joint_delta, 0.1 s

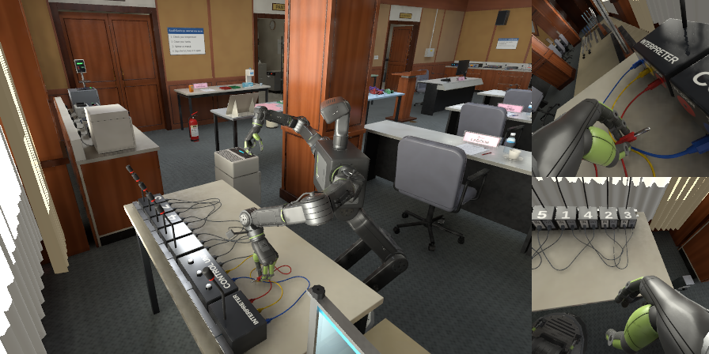R joints 136 80 -111 105 -68 88 -141, 383 -340 1079, -34 36 -87, 93 0 -37, 44, tips 15 17 124, 24 76 125, 7 77 125, -10 41 66, -21 39 60. L joints 104 55 -126 102 -96 101 -11, 402 397 843, 3 2 -100, 55 -84 0, 8, tips 15 -34 124, 24 -57 125, 6 -57 125, -10 -43 56, -22 -42 51. Torso joints 365. Base. Camera 460 1294 1642, -7 -91 -40, -100 8 0

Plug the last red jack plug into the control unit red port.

R500500500500500500500501t500499500m500501500r500500500l500500500 L496502498489495495490492t501487496i498507497m500507498r500500500l501501501 B500500500
